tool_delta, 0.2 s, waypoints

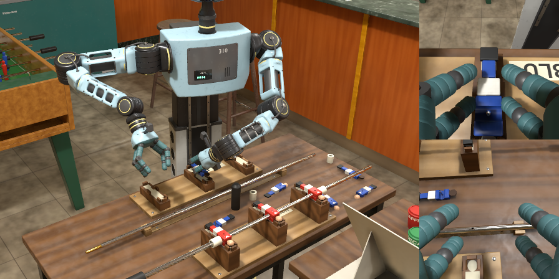R -169 880 1433, 40 70 -59, -83 0 -56, 54, tips 19 -36 131, 19 35 131, -19 35 131, -19 -35 131. L -36 992 1635, -44 67 59, 80 0 60, 22, tips 19 19 131, 19 -19 131, -19 -20 131, -19 19 131. Base. Camera 1922, 0 48 88, 100 0 0

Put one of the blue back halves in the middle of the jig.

R500500500500500500499t500500500i500500500m500500500r500500500 L492499507500500500501t500500500i500500500m500510496r500490496 B500500500
